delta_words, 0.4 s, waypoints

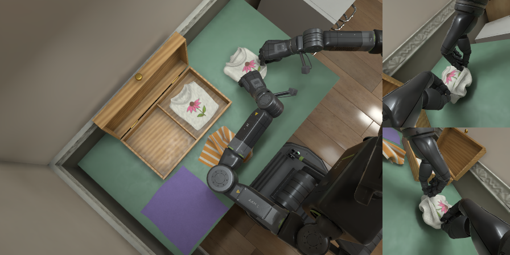R 302 1278 470, -16 99 0, -99 -16 1, 0, tips 15 43 124, 23 56 127, 5 43 124, -13 47 121, -27 49 109. L 244 1277 380, -5 99 15, 33 16 -93, 0, tips 14 -45 123, 18 -58 126, 4 -46 123, -13 -48 122, -28 -50 109. Base. Camera 2115, 0 99 15, 100 0 0

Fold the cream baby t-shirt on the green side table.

R left 4 up 26 away 5 tipaway 0t504534481i496476489m499493496r500501500l500500500 L left 7 up 26 away 5t506467481i502522491m500506496r500500500l500500500 B500501500
